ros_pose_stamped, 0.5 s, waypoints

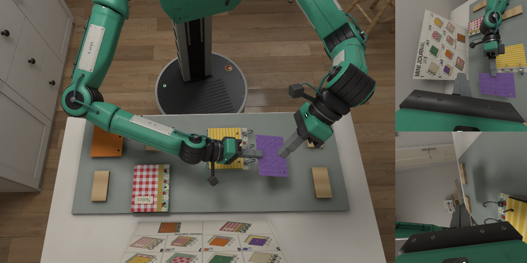R 669 -2 106, 28 92 -27, -8 -26 -96, 1. L 727 13 287, 28 -64 -71, -73 34 -59, 0. Base. Camera 883 -230 953, -38 8 -92, 29 96 -4
right_pose: {position: {x: 0.6685, y: -0.0018, z: 0.1058}, orientation: {x: -0.789, y: 0.116, z: -0.091, w: 0.596}}
right_gripper: {position: 0.0005}
left_pose: {position: {x: 0.7270, y: 0.0126, z: 0.2869}, orientation: {x: 0.435, y: -0.817, z: 0.378, w: 0.028}}
left_gripper: {position: 0.0000}
base: {forward: 0.0000, left: 0.0000, turn_left: 0.000}

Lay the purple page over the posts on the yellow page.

right_pose: {position: {x: 0.5891, y: -0.0929, z: 0.0938}, orientation: {x: -0.784, y: 0.117, z: -0.088, w: 0.603}}
right_gripper: {position: 0.0000}
left_pose: {position: {x: 0.7269, y: 0.0124, z: 0.2869}, orientation: {x: 0.435, y: -0.817, z: 0.379, w: 0.027}}
left_gripper: {position: 0.0001}
